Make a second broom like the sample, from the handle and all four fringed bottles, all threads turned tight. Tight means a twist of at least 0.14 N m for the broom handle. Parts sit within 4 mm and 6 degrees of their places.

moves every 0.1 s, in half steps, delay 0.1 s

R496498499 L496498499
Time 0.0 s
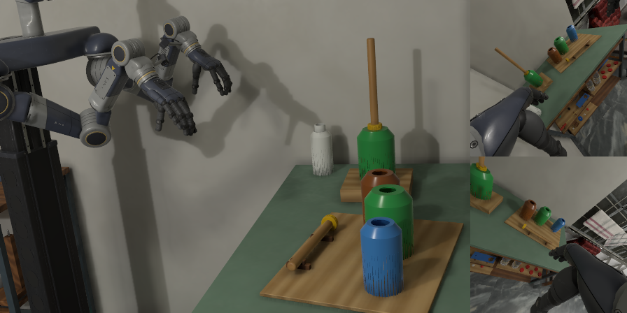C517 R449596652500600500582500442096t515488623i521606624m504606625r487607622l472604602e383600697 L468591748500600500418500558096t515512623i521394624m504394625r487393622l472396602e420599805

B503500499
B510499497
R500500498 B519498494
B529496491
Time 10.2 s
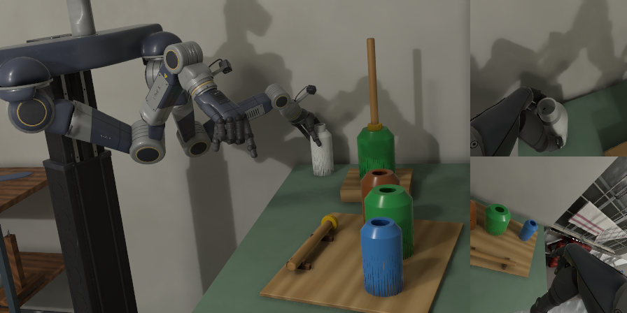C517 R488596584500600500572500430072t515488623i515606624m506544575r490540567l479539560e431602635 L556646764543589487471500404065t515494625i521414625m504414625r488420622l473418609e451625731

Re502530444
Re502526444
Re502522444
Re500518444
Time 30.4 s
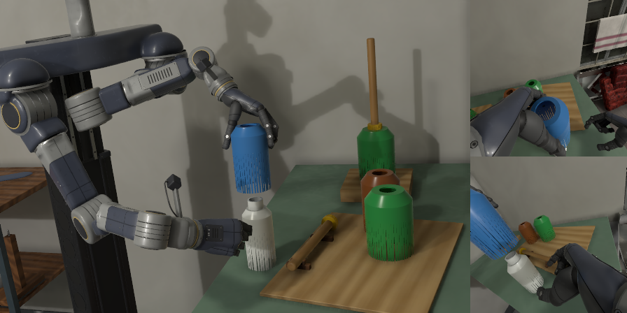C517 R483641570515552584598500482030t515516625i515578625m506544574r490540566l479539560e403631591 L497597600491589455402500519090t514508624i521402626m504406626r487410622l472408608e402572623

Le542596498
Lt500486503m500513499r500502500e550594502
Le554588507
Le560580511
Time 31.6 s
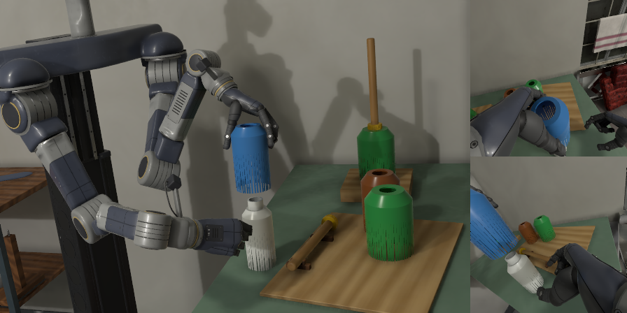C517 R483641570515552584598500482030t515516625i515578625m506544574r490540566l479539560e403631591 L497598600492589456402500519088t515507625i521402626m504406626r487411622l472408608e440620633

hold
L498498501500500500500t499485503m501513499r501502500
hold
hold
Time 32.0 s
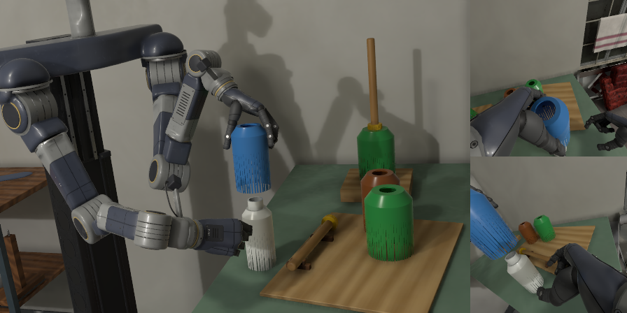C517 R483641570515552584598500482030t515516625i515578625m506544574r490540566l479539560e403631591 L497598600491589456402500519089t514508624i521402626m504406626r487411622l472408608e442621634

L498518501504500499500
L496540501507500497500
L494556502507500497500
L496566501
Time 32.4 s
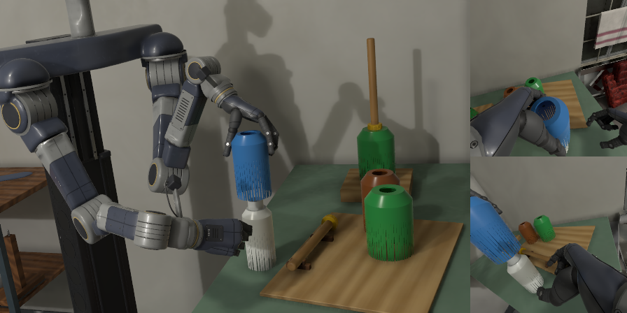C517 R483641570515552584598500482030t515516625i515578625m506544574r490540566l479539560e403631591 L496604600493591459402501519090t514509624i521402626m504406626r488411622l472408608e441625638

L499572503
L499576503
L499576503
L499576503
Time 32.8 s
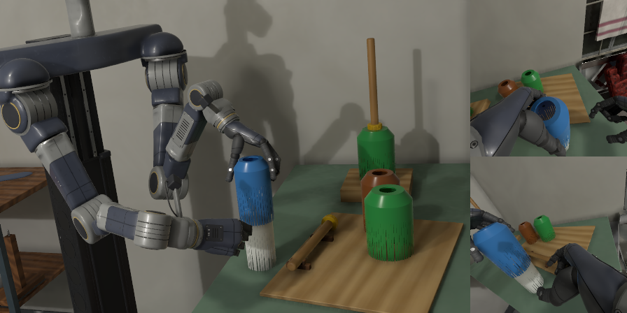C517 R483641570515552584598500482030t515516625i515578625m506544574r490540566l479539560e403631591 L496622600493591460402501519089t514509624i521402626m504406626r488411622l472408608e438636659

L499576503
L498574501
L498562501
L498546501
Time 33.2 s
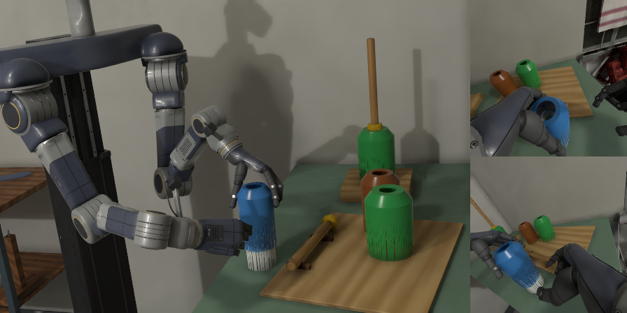C517 R483641570515552584598500482030t515516625i515578625m506544574r490540566l479539560e403631591 L496638600493591460402501519089t514508624i521402626m504406626r488411622l472408608e439641677

L499522503
L499506503t500484503i500505501m500512499r500502501
hold
hold
hold
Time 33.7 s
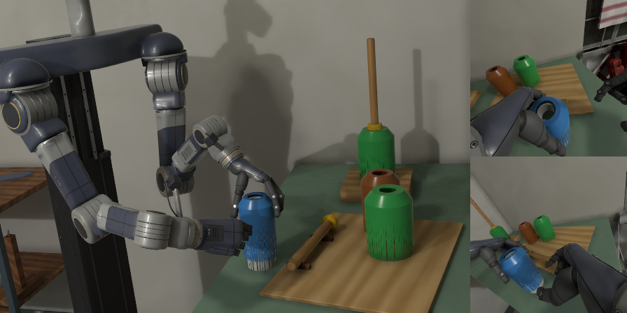C517 R483641570515552584598500482030t515516625i515578625m506544574r490540566l479539560e403631591 L496641600493591460402501519086t515506625i521402626m504406626r487411623l472408608e439641680

hold
L496500501
L496502500
L498506501
L498510501
L498510501
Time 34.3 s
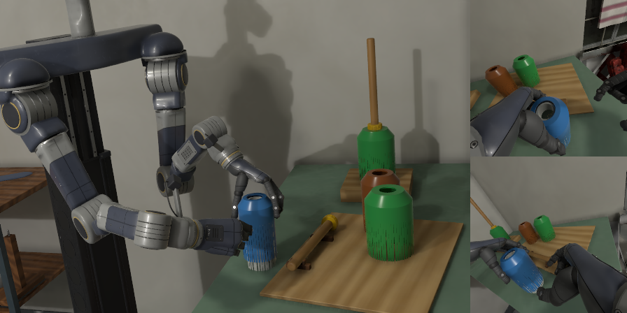C517 R483641570515552584598500482030t515516625i515578625m506544574r490540566l479539560e403631591 L496642600493591460402501519086t515506625i521402626m504406626r487411623l472408608e439641681

L498510501
L499510503
L499510503
L498510501
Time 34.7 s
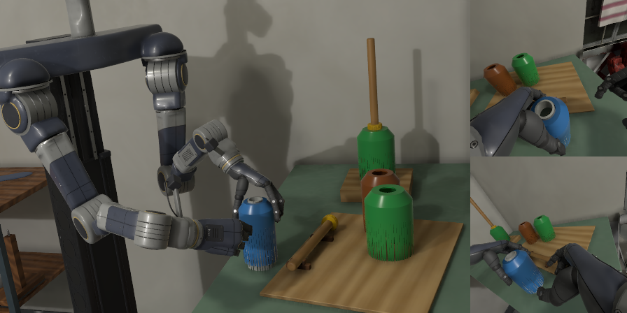C517 R483641570515552584598500482030t515516625i515578625m506544574r490540566l479539560e403631591 L496645600493591460402501519086t515506625i521402626m504406626r487411623l472408608e440641684

L498510501
L498510501
L498510501
L499508503
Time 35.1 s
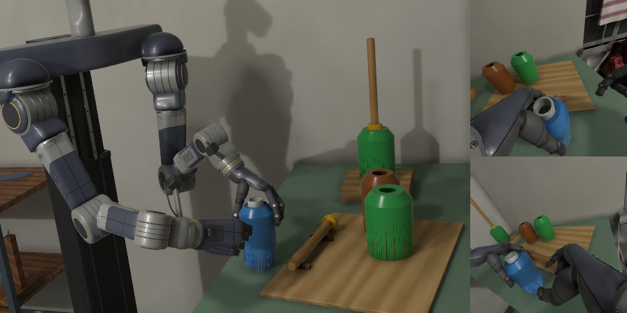C517 R483641570515552584598500482030t515516625i515578625m506544574r490540566l479539560e403631591 L496647600493591460402501519086t515506625i521402626m504406626r487411623l472408608e440641685

hold
hold
L498500501500498500500t499488502
Lt500494501i500502501m500505500r500501500
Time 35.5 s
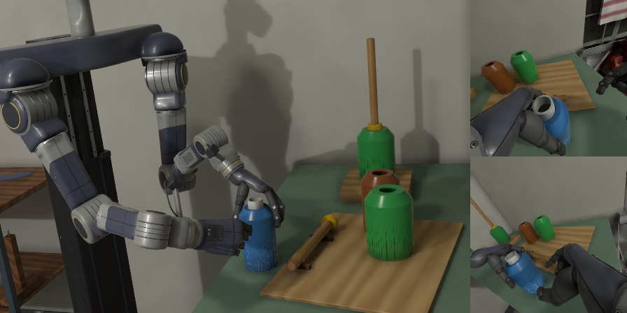C517 R483641570515552584598500482030t515516625i515578625m506544574r490540566l479539560e403631591 L496648600493591460402501519087t515506625i521402626m504406626r487411623l472408608e440641686

L498500501500498500500t500501500i500499500m500499500r500499500
L498500501500496500500t500502500i500499500m500498500r500498500l500499500
Lt500502500i500498500m500497500r500496500l500498499
L498498501500496500500t500501500m500496500r500496500l500496498
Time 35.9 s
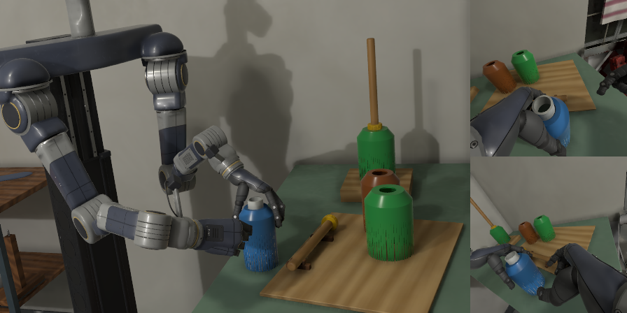C517 R483641570515552584598500482030t515516625i515578625m506544574r490540566l479539560e403631591 L496648600494591460401501517094t515510624i521399625m504404626r487409623l472407608e440641686

Lt500506497i500493497m500486498r500487499l500489495
L498496501500498500500t500516491i499486491m500479492r500477494l499475485
L499470503500500500500t500524484i499479485m500479489r500477491l500478486
L499440503499504498500t501514491i500485489l500487490
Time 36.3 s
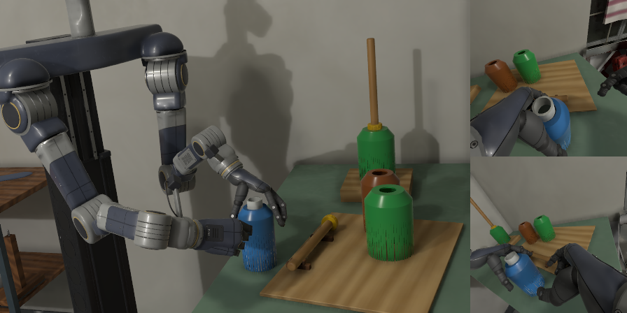C517 R483641570515552584598500482030t515516625i515578625m506544574r490540566l479539560e403631591 L496648600495591460401501515096t515518621i521391623m504390624r487395621l472396603e440641685

L506422504t500503497i500494495m500494495r500492494l500494495
L516416507500500500500i500500501r500494496l499496496
L546422519498490501500m500499499
L577434532498478501500t500499501e509470398
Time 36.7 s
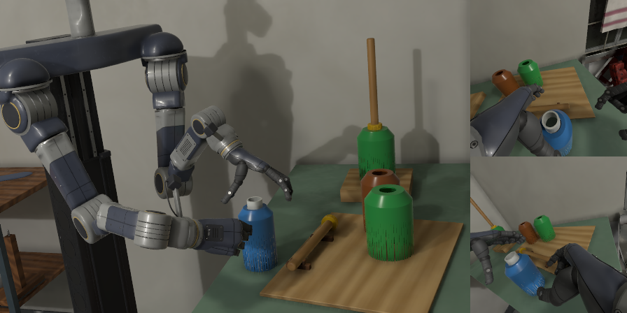C517 R483641570515552584598500482030t515516625i515578625m506544574r490540566l479539560e403631591 L499630601495591459401502515096t515530612i521377613m504378615r487377611l471381591e439639666

L598450543498470501500
L608464546498464501500
L616478549497462499500
L618490548497462499500
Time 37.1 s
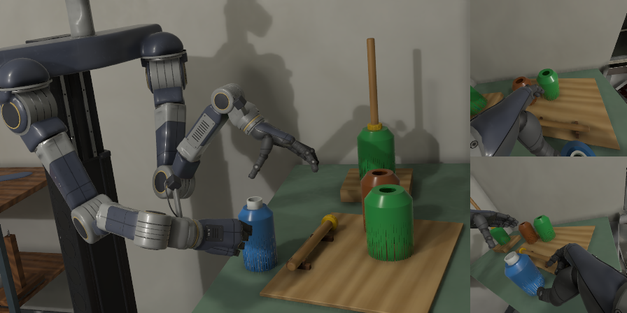C517 R483641570515552584598500482030t515516625i515578625m506544574r490540566l479539560e403631591 L522620609504590458400500492096t516529613i521377613m504377614r487376611l471381590e446631648

L618500550497462499500
L618506548499462498500
L617518547499460498500
L614528545497462497500
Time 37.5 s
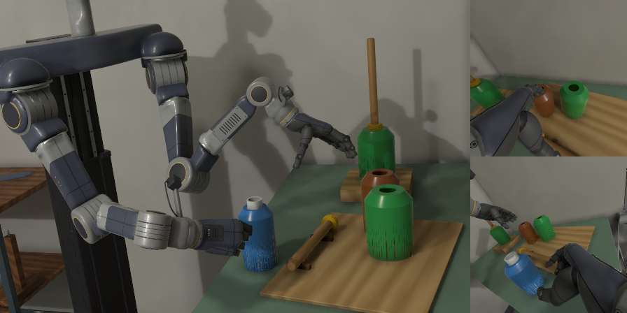C517 R483641570515552584598500482030t515516625i515578625m506544574r490540566l479539560e403631591 L549621620515590460407500464096t515529613i521377613m504377614r487376611l471381590e458624640

L607536544497464497500
L594540538497468499500
L573536527499476498500e535480495
L549528520499482496500
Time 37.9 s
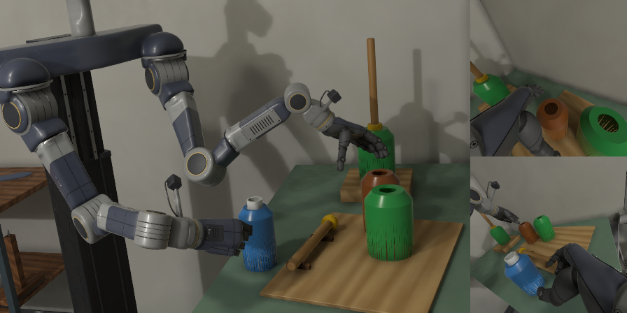C517 R483641570515552584598500482030t515516625i515578625m506544574r490540566l479539560e403631591 L572629628525590463418499443096t515529613i521377613m504377614r487376611l471381590e468619639

L523516508
hold
hold
hold
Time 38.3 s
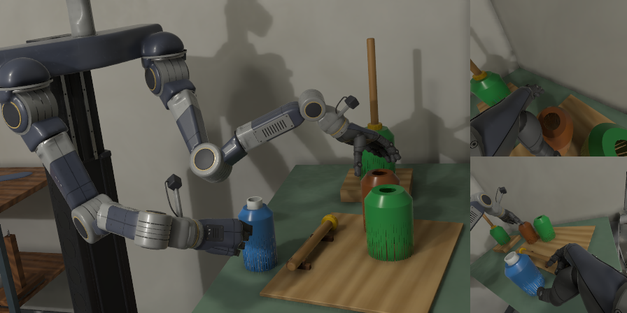C517 R483641570515552584598500482030t515516625i515578625m506544574r490540566l479539560e403631591 L577631630528589464422500438096t515529613i521377613m504377614r487376611l471381590e469619639

L498498501
hold
L498508501t500496503i500507505m500504504r500506504l501503503
L498526501
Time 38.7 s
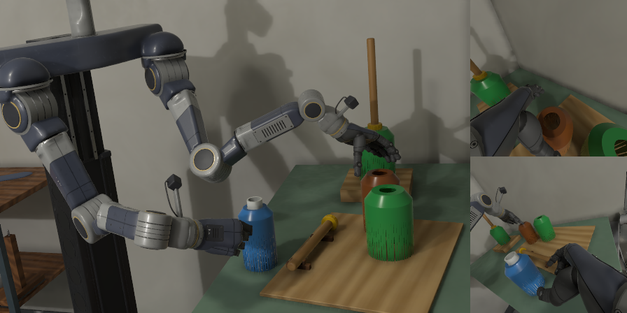C517 R483641570515552584598500482030t515516625i515578625m506544574r490540566l479539560e403631591 L577631630528589464422500438096t515529613i521377614m504377614r487376611l471381590e469619639

L497540499t500496502i500507504m500505503r500505504l500504504
L499546498t500498501i500507504m500506504r500505503l500504504
L499544498t500498501m500506504r500505503l500505504
L500538500t500498501i500504503m500505503r500505503l500505504
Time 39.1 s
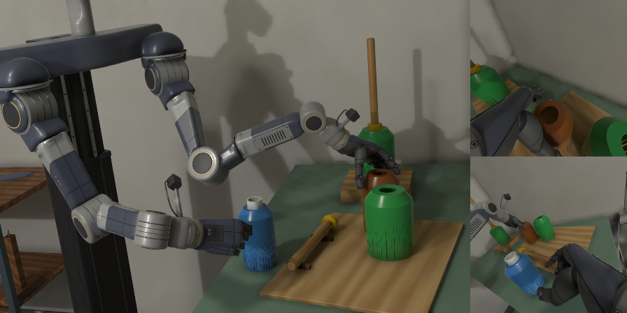C517 R483641570515552584598500482030t515516625i515578625m506544574r490540566l479539560e403631591 L577642630528589464422500438096t515524616i521388621m504385621r487385617l472387596e467622642

L498524501t500497502i500505503m500506503r500504503l500505503
Lt500496502i500506503m500505503r500504503l500505504
L498500501t500496503i500507503m500505503r500505503l500505504
Lt500496502m500505502r500506502l500505503
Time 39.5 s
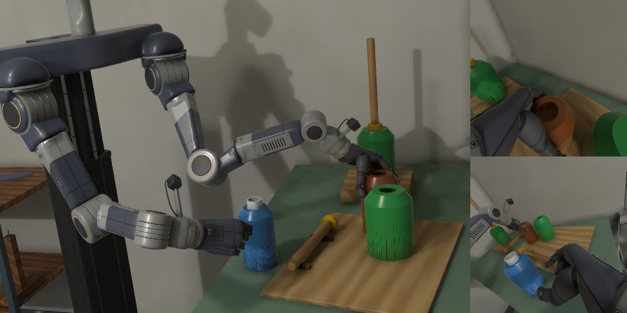C517 R483641570515552584598500482030t515516625i515578625m506544574r490540566l479539560e403631591 L577645630528589464422500438096t515520619i521394624m504392624r487390621l472393601e467623643

Lt500495503i501500500m500506501r500506501l500505503
Lt500499500i500499500m500505500r500505500
Lm500505500r500505500l500500501
Lm500505500r500505500
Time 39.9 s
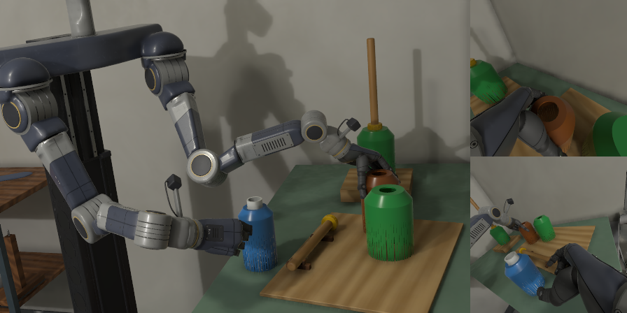C517 R483641570515552584598500482030t515516625i515578625m506544574r490540566l479539560e403631591 L577645630528589464422500438096t515519620i521393624m504398625r487398621l472397603e467623643

Lm500505500r500505500l500501501
Lm500505500r500505500l500504502
Lm500505500r500505500l500504502
Lm500505500r500505500l500502501
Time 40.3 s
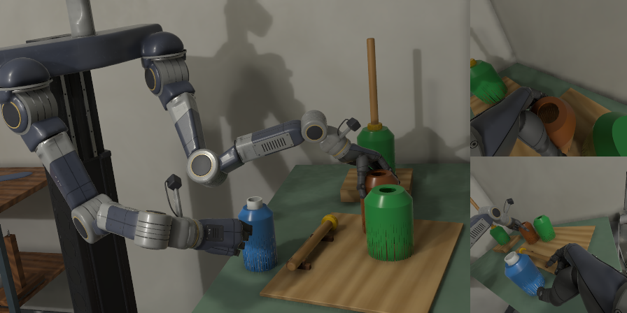C517 R483641570515552584598500482030t515516625i515578625m506544574r490540566l479539560e403631591 L577645630528589464422500438096t515519619i521394624m504404625r487404621l472400605e467623643

Lt500497501i500502501m500501500r500500501l501502501
Lt500489504i500506502m500502500r500498500
Lt500481505i500509503m500504500r500498500
Lt499481505i500510503m500506500
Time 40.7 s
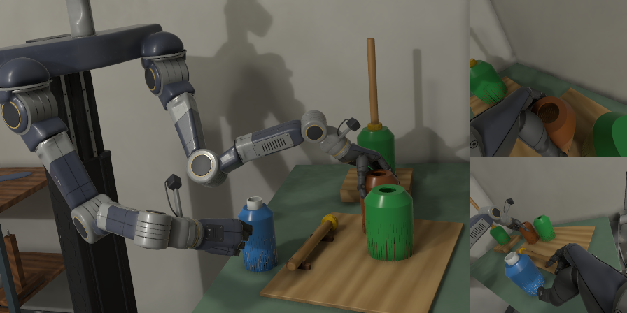C517 R483641570515552584598500482030t515516625i515578625m506544574r490540566l479539560e403631591 L577645630528589464422500438096t516514621i521395624m504404625r487404622l473403606e467623643

Lt499485503i499512503m500509500
Lt498489502m500511500
Li499514504
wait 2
L496470501t497490501i500514504
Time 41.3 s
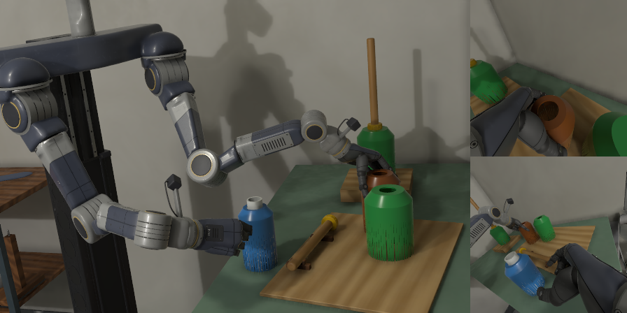C517 R483641570515552584598500482030t515516625i515578625m506544574r490540566l479539560e403631591 L577645630528589464422500438096t517511623i521392623m504402625r487404622l473403606e467623643

L491436499500502500500
L473406491500506500500
L453394484500512500500
L438388479500516500500e493474466
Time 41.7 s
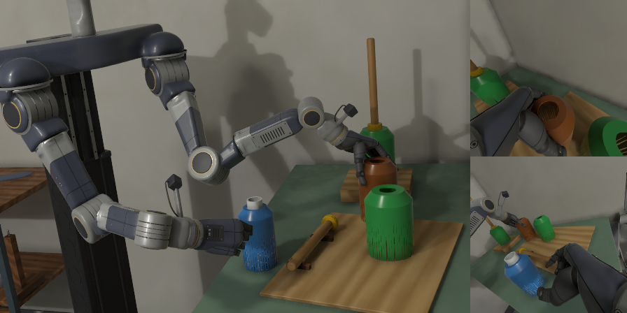C517 R483641570515552584598500482030t515516625i515578625m506544574r490540566l479539560e403631591 L573630628527589463420500440096t516510623i522391623m504402625r487404622l473403606e467620639

L430388476500520500500t497492501i499516505m501512500
L422396470500522500500
L412408468500524500500
L400426464501528502500
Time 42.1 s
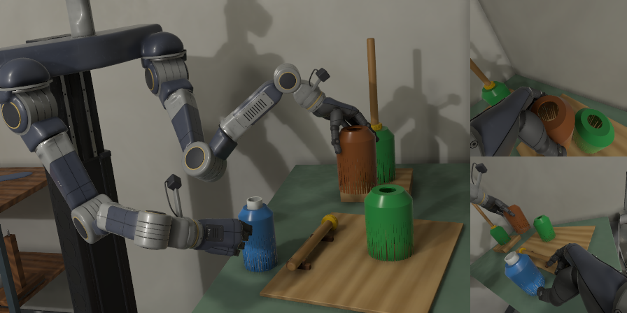C517 R483641570515552584598500482030t515516625i515578625m506544574r490540566l479539560e403631591 L557607623522589460412500453096t516510623i522393624m504402625r487404622l473403606e464615632

L390444461501532502500
L383464458500534500500
L377482456500534500500t497493501i499515504
L377494454501534502500
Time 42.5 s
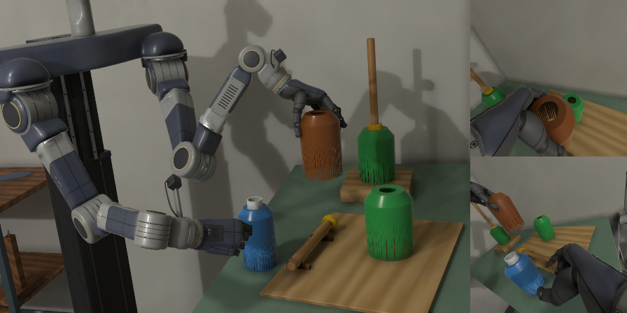C517 R483641570515552584598500482030t515516625i515578625m506544574r490540566l479539560e403631591 L533597614512589456403500474096t515510623i522393624m504402625r487404622l473403606e455616630

L379498455499536503500e439516504
L383498458499534503500e424506498
L392498461500530500500t498493501i499515504m500513500e408490491
L415498469500524500500e415486492
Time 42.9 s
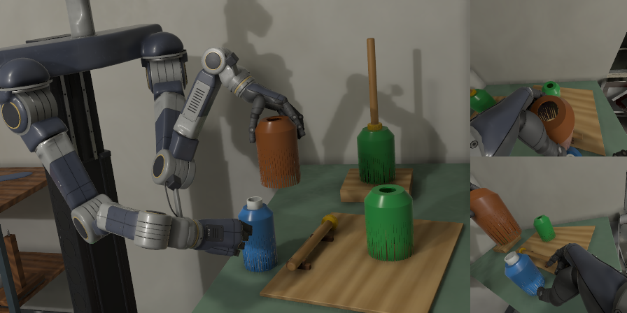C517 R483641570515552584598500482030t515516625i515578625m506544574r490540566l479539560e403631591 L507597604500589454400500499096t515510623i522394624m504401625r487404622l473403606e438617631

L441500480501518502500e441486497
L468500491e470492499
hold
hold
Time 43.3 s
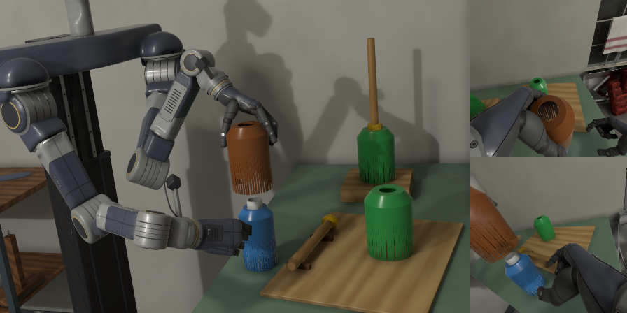C517 R482641570515552584598500482030t515516625i515578625m506544574r490540566l479539560e403631591 L496597600495589455400499509096t515510623i521393624m504401625r487404622l473403606e430616630

hold
hold
hold
L501518502
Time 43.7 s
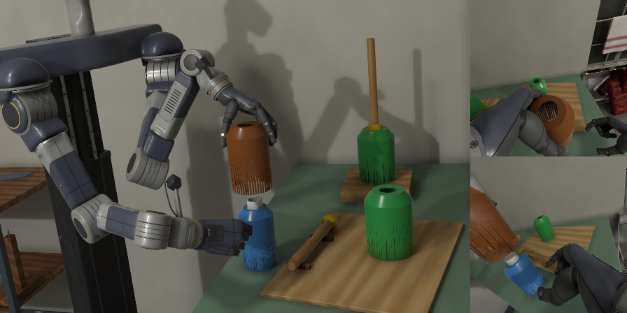C517 R483641570515552584598500482030t515516625i515578625m506544574r490540566l479539560e403631591 L496597600495589455400499509096t515510623i521393624m504401625r487404622l473403606e430615630

L501540504
L501558504t499493501i498517504
L499568503
L499576503
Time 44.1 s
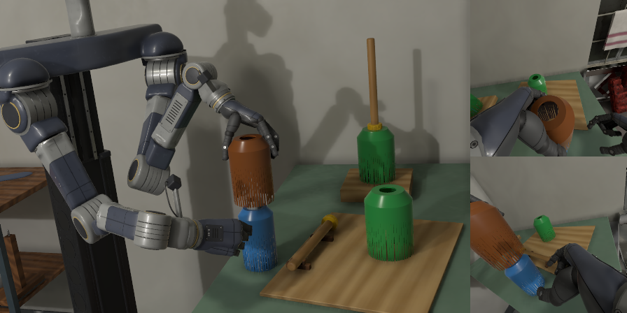C517 R483641570515552584598500482030t515516625i515578625m506544574r490540566l479539560e403631591 L496606600495589455400499509096t515511623i521395624m504402625r487404622l473403606e429622637

L499578503499500498500
L499578503
L499576503e504538587
L499576503
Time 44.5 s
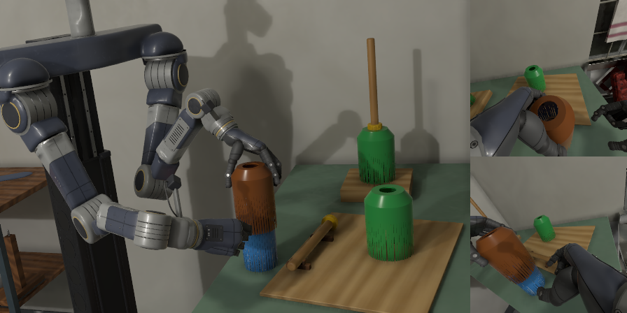C517 R483641570515552584598500482030t515516625i515578625m506544574r490540566l479539560e403631591 L496626600496589455400500509096t516511623i520396624m504402625r487404622l473403606e428636661

L499574503
L499562503
L499546503
L499524503
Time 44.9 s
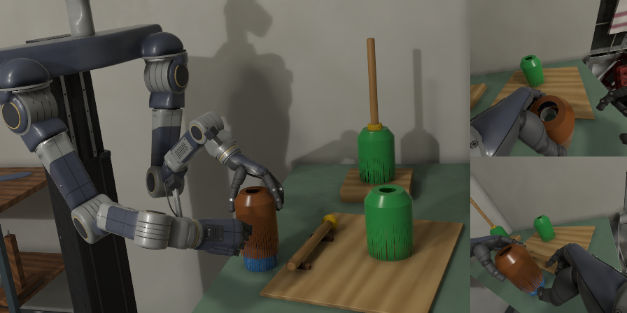C517 R483641570515552584598500482030t515516625i515578625m506544574r490540566l479539560e403631591 L497640601496589455400500509096t516511623i520396624m504402625r487404622l473403606e434640678

hold
L498500501t497492501i501515504
hold
hold
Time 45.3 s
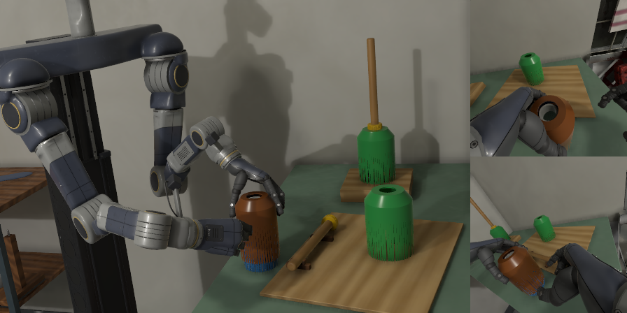C517 R483641570515552584598500482030t515516625i515578625m506544574r490540566l479539560e403631591 L497641600496589455400500509096t516510623i522394624m504402625r487404622l473403606e435640680

hold
hold
L496502501
L496506500
L498508501
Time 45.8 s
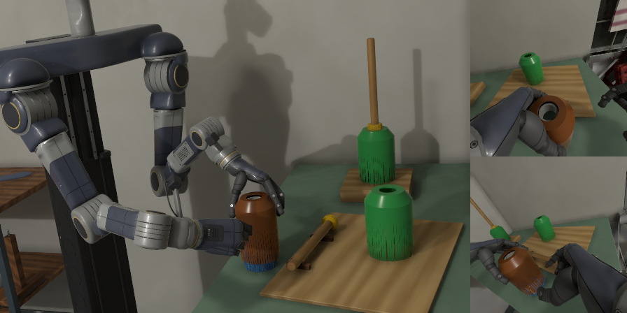C517 R483641570515552584598500482030t515516625i515578625m506544574r490540566l479539560e403631591 L496642600496589455400500509096t515510623i522394624m504402625r487404622l473403606e435641681

L499508503
L499510503
L498512501
L498500501500500500500t498492501i497517504
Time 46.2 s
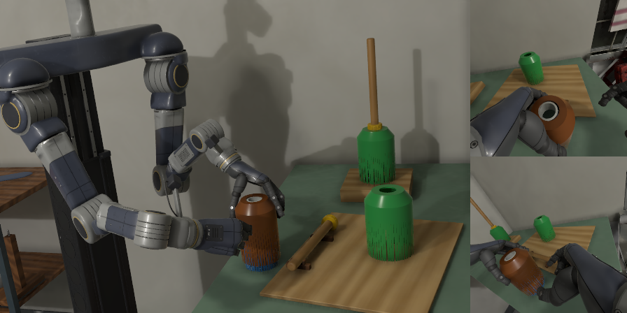C517 R482640571515552584598500482030t515516625i515578625m506544574r490540566l479539560e403631591 L496642601496589454400500509096t516510623i523394624m504402625r487404622l473403606e436641683

hold
hold
hold
hold
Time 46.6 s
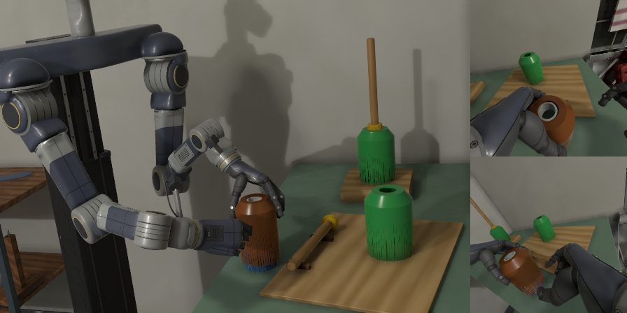C517 R483641570515552584598500482030t515516625i515578625m506544574r490540566l479539560e403631590 L496642600496589454400500509096t516510623i521395624m504402625r487404622l473403606e436641682

hold
L498494501501500502500
L498490501
L498490501
